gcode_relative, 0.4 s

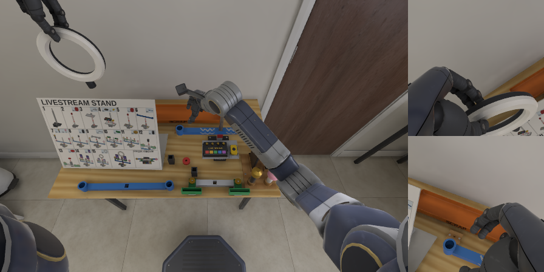R 553 49 301, 0 41 -91, 100 1 0, 50, tips 15 14 124, 24 79 125, 6 79 125, -10 40 66, -21 40 59. L 577 363 577, 0 0 -100, -100 -1 0, 16, tips 15 -30 125, 23 -61 126, 6 -61 125, -10 -43 56, -22 -42 51. Base. Head 0 55. Camera 107 2 803, 57 0 -82, 0 -100 0

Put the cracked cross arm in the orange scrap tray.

T1 G91 G1 X36.3 Y-81.6 Z-9.5 A0.5 B0.0 C0.0 S49.3
T2 G91 G1 X0.0 Y0.0 Z0.0 A0.0 B0.0 C0.0 S1.2
